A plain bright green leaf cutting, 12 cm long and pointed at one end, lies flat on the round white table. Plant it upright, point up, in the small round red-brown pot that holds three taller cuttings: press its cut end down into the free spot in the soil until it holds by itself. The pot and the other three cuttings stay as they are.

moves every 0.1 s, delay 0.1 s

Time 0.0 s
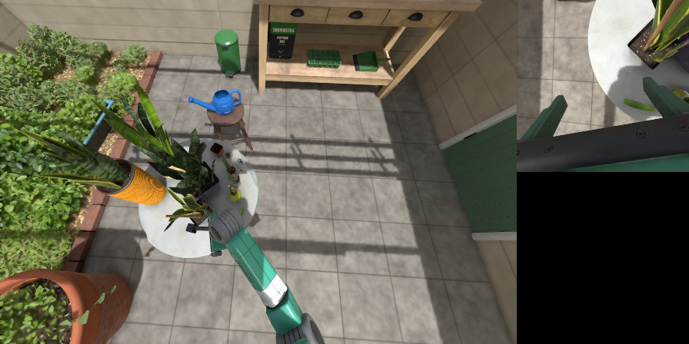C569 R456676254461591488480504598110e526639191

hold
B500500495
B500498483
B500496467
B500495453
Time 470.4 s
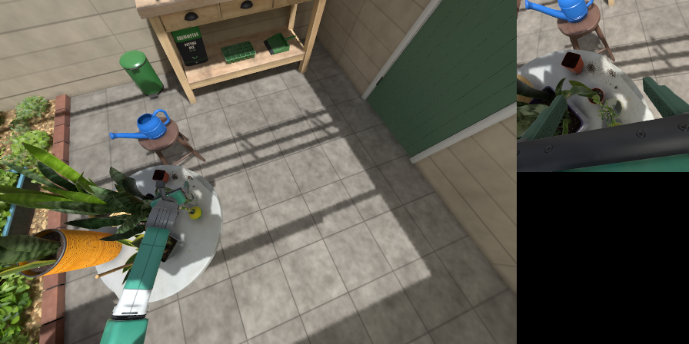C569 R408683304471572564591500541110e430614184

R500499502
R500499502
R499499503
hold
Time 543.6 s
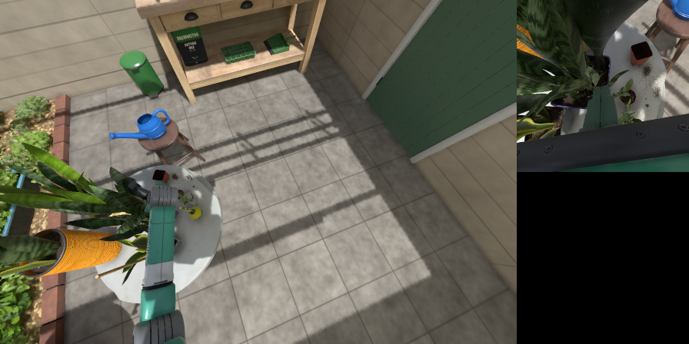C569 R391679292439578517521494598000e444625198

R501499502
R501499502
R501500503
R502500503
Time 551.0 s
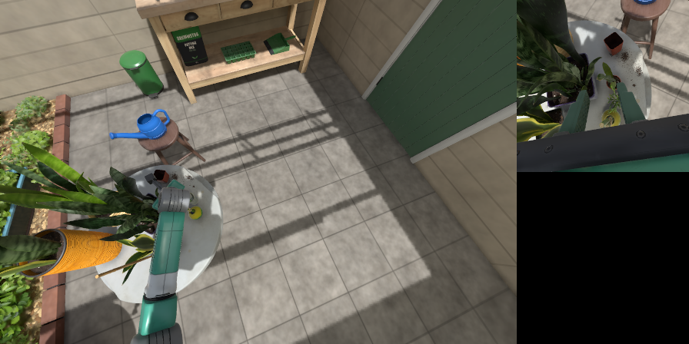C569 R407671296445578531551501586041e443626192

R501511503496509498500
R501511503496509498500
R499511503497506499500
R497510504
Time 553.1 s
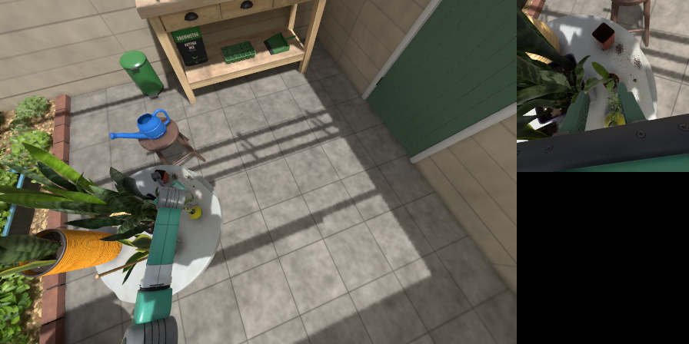C569 R403683301451581533562506578041e440623196

R498500503
R498500502
R497499502
R497499502
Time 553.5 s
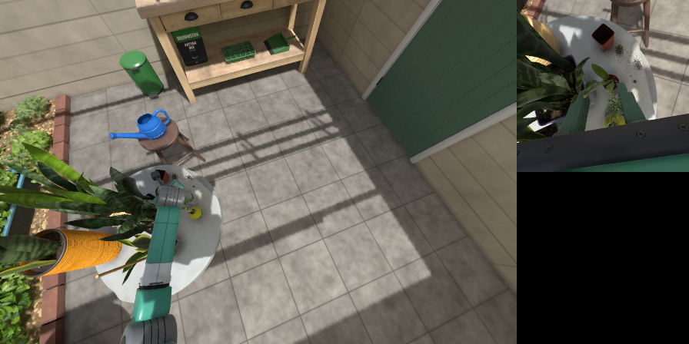C569 R402683302451581533562506578041e440622197

R497499502
R498499502
R498500502
R498500502
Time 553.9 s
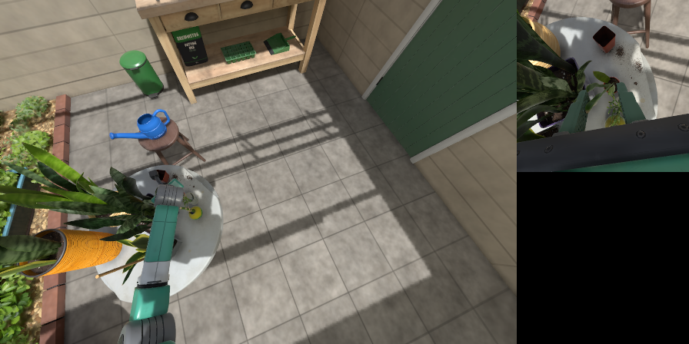C569 R401683302451581533562506578041e439622198

R498500501
hold
R500500500
hold
hold
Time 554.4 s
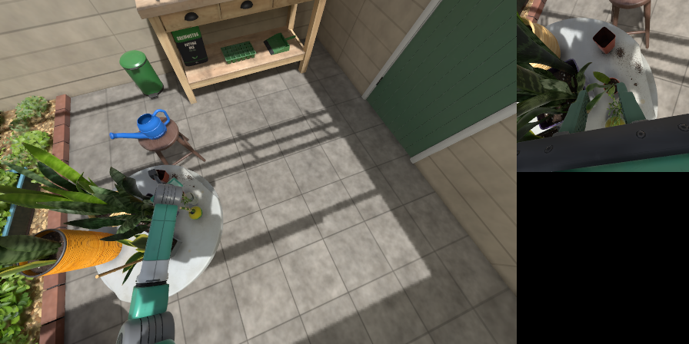C569 R400683303451581533562506578041e438621199

hold
hold
hold
R500500501
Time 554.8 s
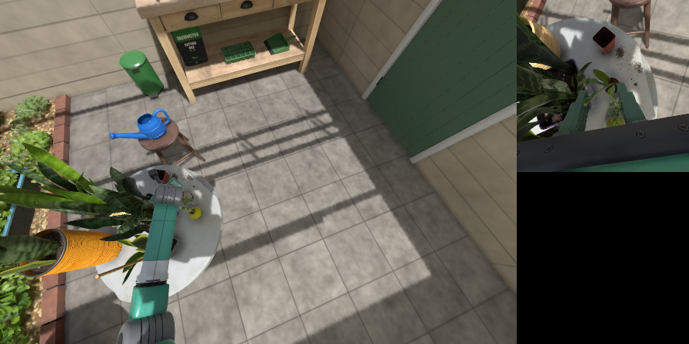C569 R400683303451581533562506578041e438621199

R501499501
R501499501
R502499501
hold
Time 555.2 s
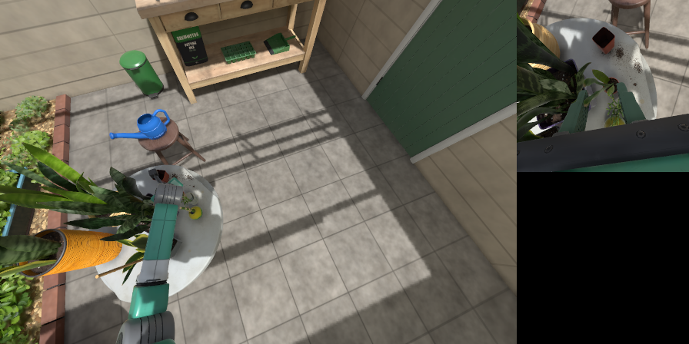C569 R401682303451581533562506578041e438621199

R501500502
R501500501
hold
R500500499
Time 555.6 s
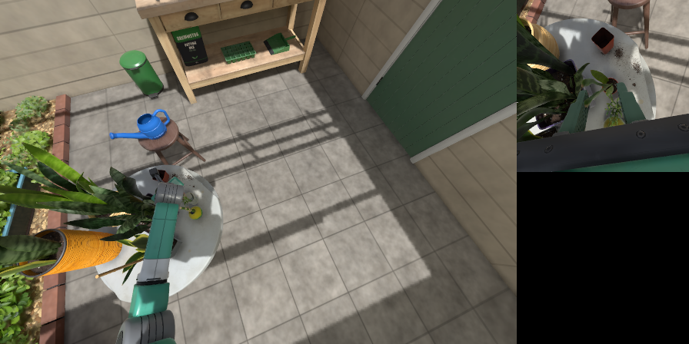C569 R401682304451581533562506578041e438621200

R499500498500500500497
R499500497
R499500496
R499499497502498500500
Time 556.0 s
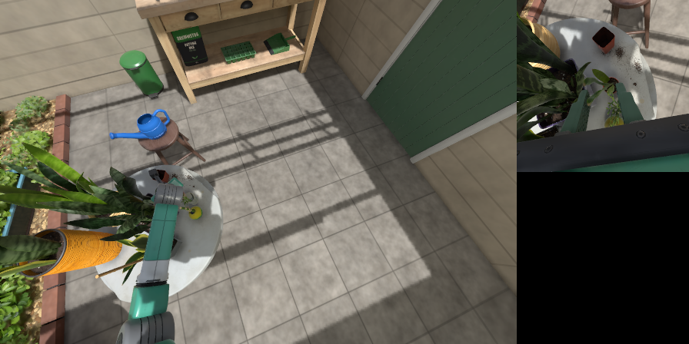C569 R401682303451581533562506578038e438621199

R499499499504496501497
R500500499506494501500
R500501499506494502500
R500501499506494502500
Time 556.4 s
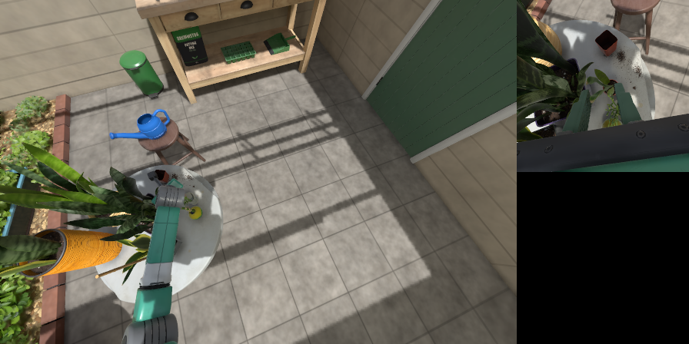C569 R400682302448578534557502582035e440623197

R500500500506494502497
R500500499506494502500
R499500499506494502500
R499500499506494501500e511509498
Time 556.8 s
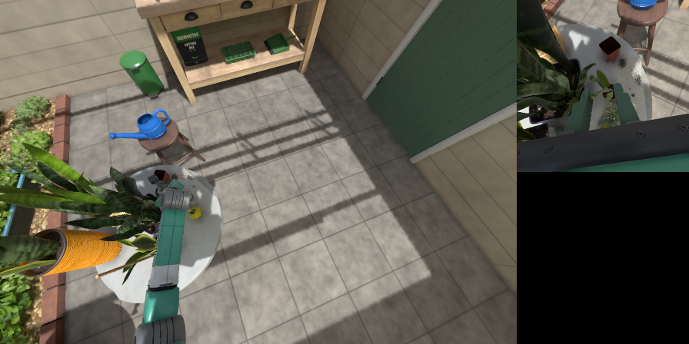C569 R400682302443574536550496587032e444626196

R499499499505494501496
R500500499504495501500
R500500500504496502500
R500500500503497501500
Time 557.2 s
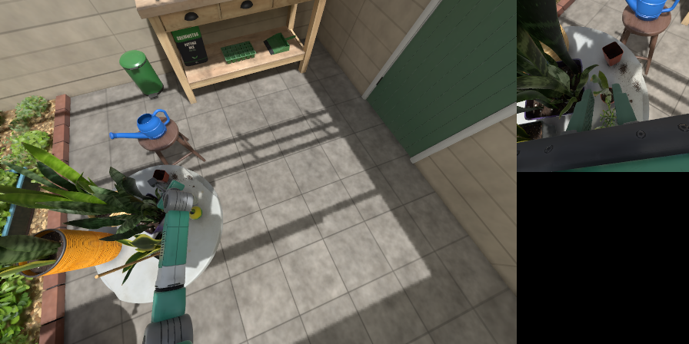C569 R400682302439571537543490590028e448629195

R500500500502498501500
hold
hold
hold
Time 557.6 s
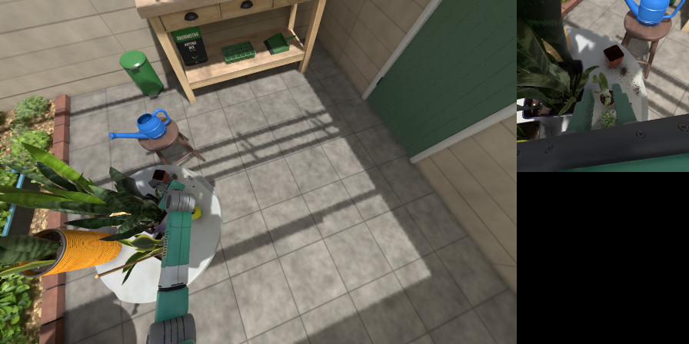C569 R400682302438569537541488591028e449630195

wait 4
R500499500
R500499500500500500497
R500498500
R500498500500500500497
hold
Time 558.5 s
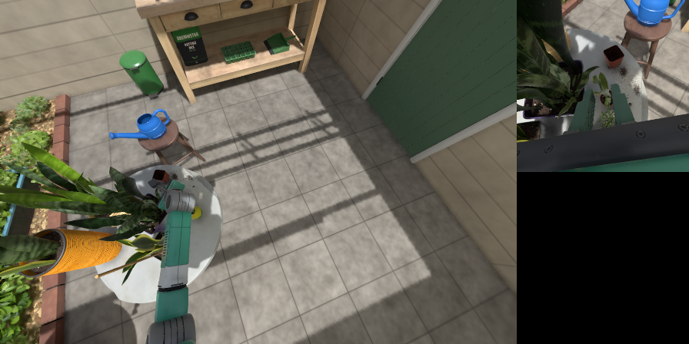C569 R400681302438569537541488591021e449630195

R500499499500500500497
R500498499
R500498500500500500497
hold
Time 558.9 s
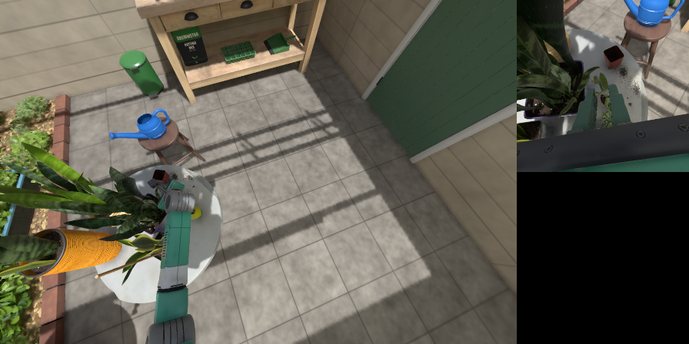C569 R400681301438569537541488591016e449630195

R500499500
hold
R500499500
R500498500
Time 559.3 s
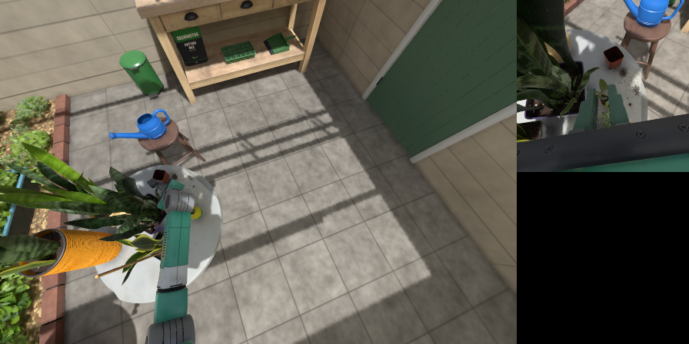C569 R400680301438569537541488591016e449629195

hold
R500498500
R500498500
R500498500
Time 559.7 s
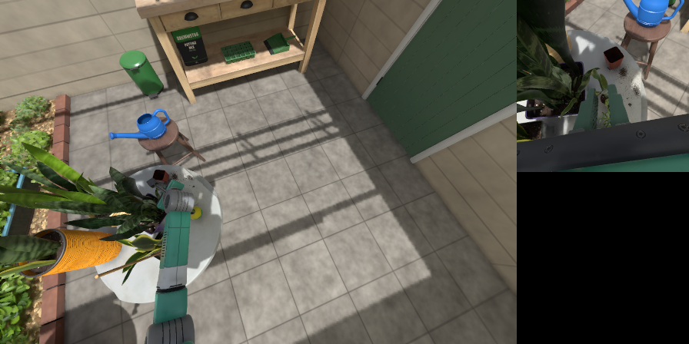C569 R400679302438569537541488591016e448629195

hold
hold
hold
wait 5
R499499500500500499500
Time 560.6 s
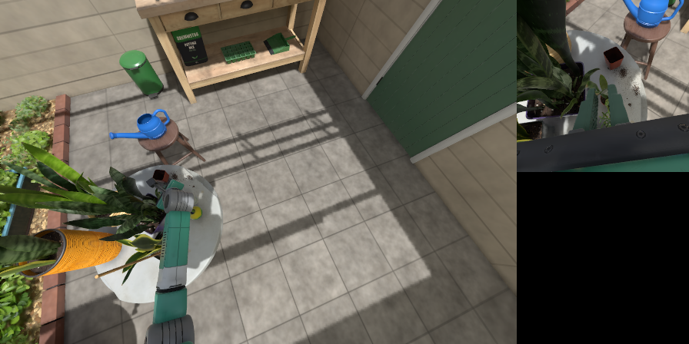C569 R400679301438569537541488591016e448629194

R498499501
R497499502499500499500
R497500503498500498500
R497500503
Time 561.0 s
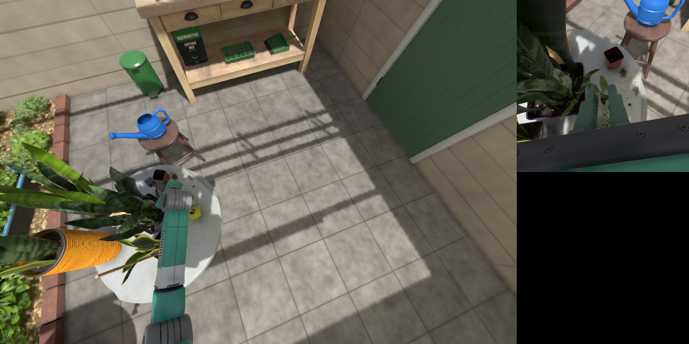C569 R399679302439570536540489591016e447629195

R497500503499500498500
R496500502499500498500
R496499503499500498500
R497500502499500498500
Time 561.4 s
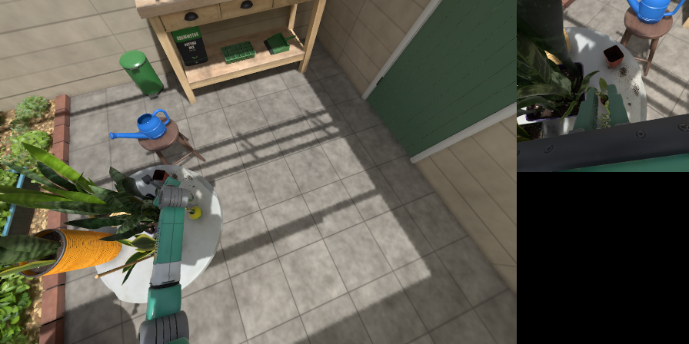C569 R398679303441572535540489591016e445627197

R498500501
R498500501499500499500
hold
hold
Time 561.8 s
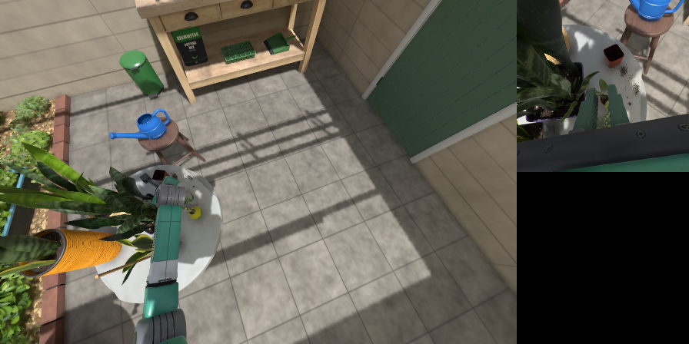C569 R397679304442574534540489591016e444626199

hold
hold
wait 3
R500502500e503504500
R500504500e503506500
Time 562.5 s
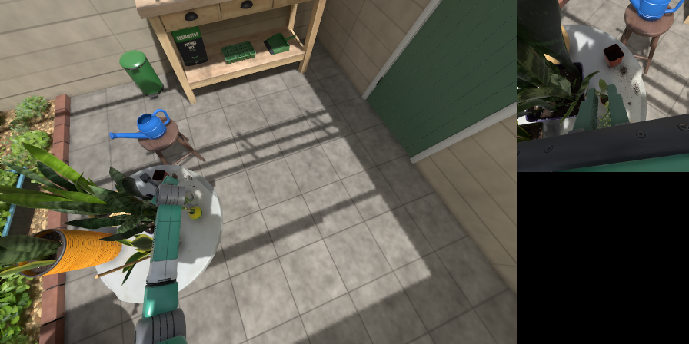C569 R397679304442574534540489591016e444626199

R501503500e501504500
hold
hold
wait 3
R500501500
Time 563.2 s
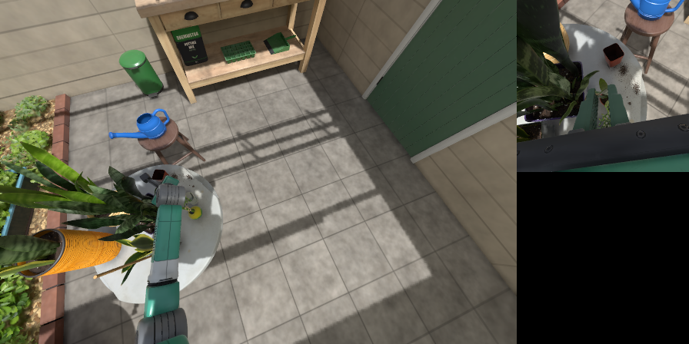C569 R397679304442574534540489591016e445626199

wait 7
R500501500500500500505
hold
hold
hold
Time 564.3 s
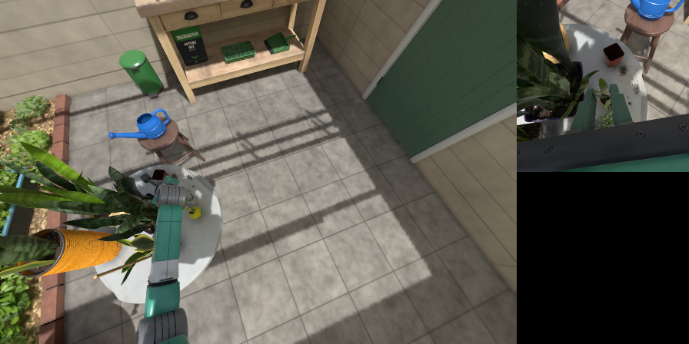C569 R397679304442574534540489591021e445626199

R500500500500500500507
hold
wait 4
R501498499
R502496498500500500504
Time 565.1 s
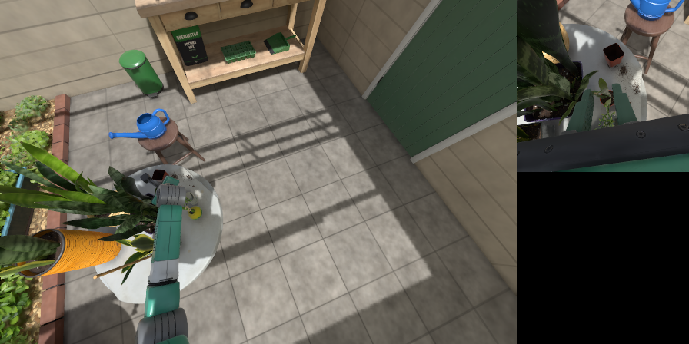C569 R397679304442574534540489591028e445626199

R504495498
R505495498500500500504
R505495498
R504495497
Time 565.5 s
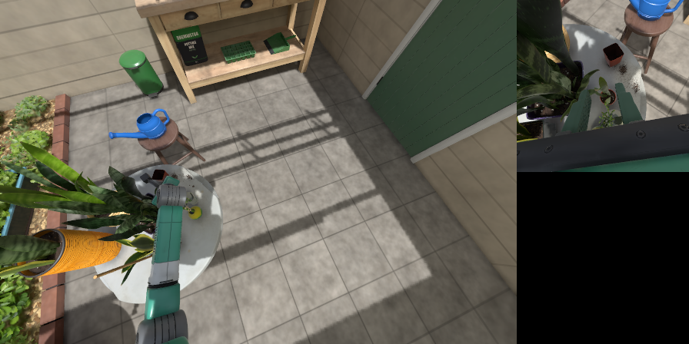C569 R398677303442574534540489591036e445627198

R503495498
R503496498500500500503
R503497499
R502498499
